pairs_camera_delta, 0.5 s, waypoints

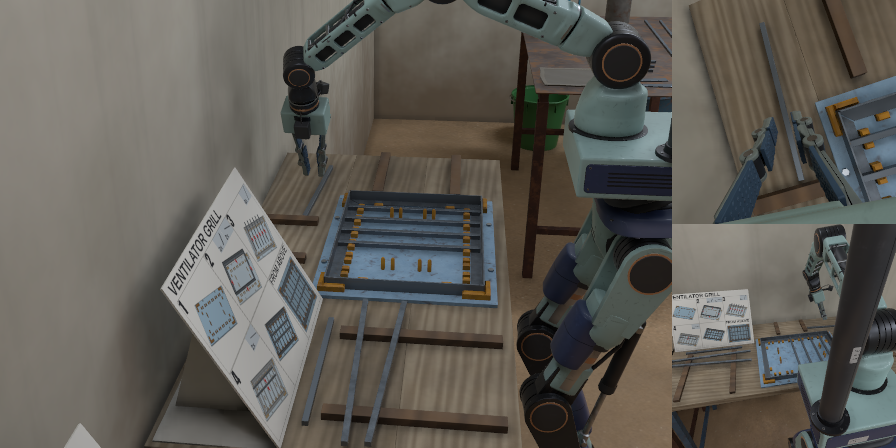R -51 -132 2016, 9 67 74, 98 8 -19, 23. Base. Camera 860, -2 -90 -45

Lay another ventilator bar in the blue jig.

position x=+9 y=+31 z=+64 rotation rx=+0.0 ry=-0.1 rz=+0.1 | base forward=+0 left=+0 turn_left=+0.0
